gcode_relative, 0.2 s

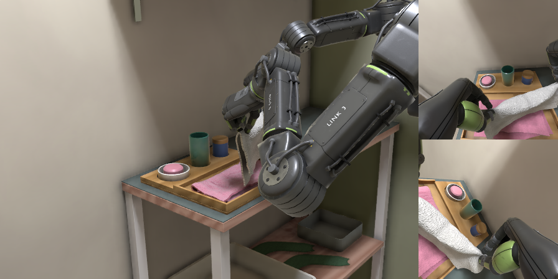R 561 -9 167, 8 -15 -98, 90 44 1, 1, tips 15 30 126, 18 46 124, 7 45 63, -10 43 56, -22 42 51. L 473 157 168, 17 -38 -91, -91 -42 1, 0, tips 15 -43 122, 16 -59 124, 7 -44 63, -10 -43 56, -22 -42 51. Base. Camera -268 1046 544, 66 -68 -33, -73 -69 -4

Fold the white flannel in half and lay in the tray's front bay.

T1 G91 G1 X-42.7 Y8.3 Z-2.2 A0.0 B0.1 C-6.4 S0.0
T2 G91 G1 X-29.0 Y16.6 Z-1.4 A0.0 B-0.1 C-7.3 S0.0
